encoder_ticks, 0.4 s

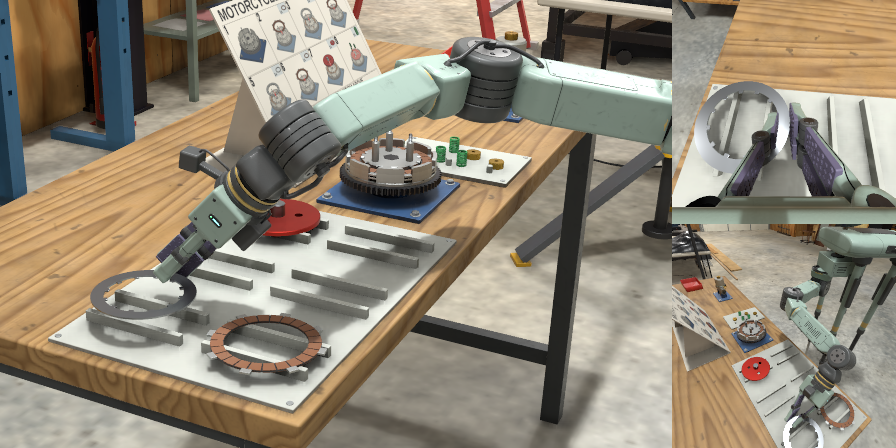R joints -38 100 -94 67 -121 81 80, 573 682 49, 60 31 -74, 46 -89 0, 13. Torso joints 618. Base. Camera -447 1326 626, 69 -61 -40, -66 -75 2
1612,3181,976,2805,669,2973,2959,13,618,0,0,2048

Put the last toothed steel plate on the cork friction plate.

1670,3254,1028,2868,718,3038,2947,0,618,0,0,2048
